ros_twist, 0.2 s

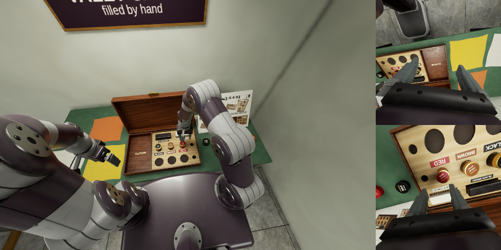R 426 -48 941, 1 1 -100, 8 100 1, 53. L 250 322 1125, 1 0 -100, 34 94 1, 94. Base. Head -8 55. Camera 13 -9 1671, 57 -8 -82, -14 -99 0

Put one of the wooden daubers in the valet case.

right_twist: {linear: {x: 0.014, y: -0.194, z: -0.002}, angular: {x: 0.04, y: 0.00, z: -0.13}}
right_gripper: {position: 0.053}
left_twist: {linear: {x: 0.001, y: -0.002, z: 0.000}, angular: {x: 0.00, y: 0.00, z: 0.00}}
left_gripper: {position: 0.094}
cmd_vel: {linear: {x: 0.000, y: 0.000}, angular: {z: 0.00}}
head: {pan: 0.00, tilt: 0.00}
